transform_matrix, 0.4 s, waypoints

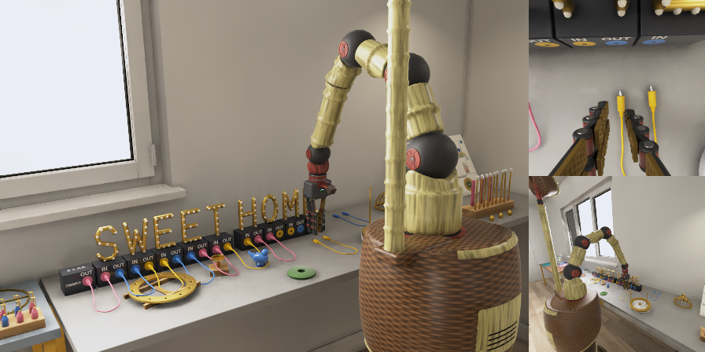R 589 -66 64, 5 0 -100, 1 -100 0, 22. Base. Camera -816 1037 671, 82 -52 -22, -54 -84 -3
matrix: 0.999 0.009 0.054 0.589 0.009 -1.000 0.002 -0.066 0.054 -0.001 -0.999 0.064; gripper: 0.022
base: 0.000 0.000 0.000

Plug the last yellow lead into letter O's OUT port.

matrix: 0.998 0.010 0.055 0.587 0.010 -1.000 -0.006 -0.072 0.055 0.007 -0.998 0.049
